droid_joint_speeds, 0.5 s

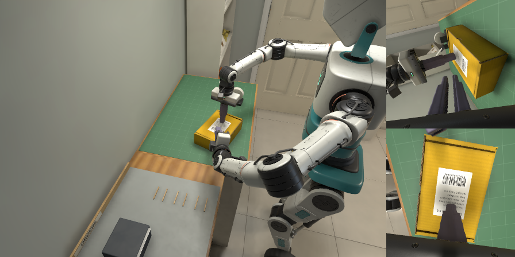R joints 84 4 -97 69 87 -81 -20, 504 13 87, 0 0 -100, 100 -9 0, 0. L joints 86 66 -130 103 -143 -33 111, 474 158 138, 43 -87 -24, 2 27 -96, 11. Torso joints 382. Base. Camera 215 923 851, 34 -67 -66, -89 -46 1

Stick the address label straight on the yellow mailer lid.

[-0.06, -0.21, 0.00, -0.25, -0.04, 0.01, -0.03, 1.00, 0.68, 0.42, -0.37, 0.22, -0.64, -0.05, 0.69, 0.91, 0.000, 0.000, 0.000, 0.000]
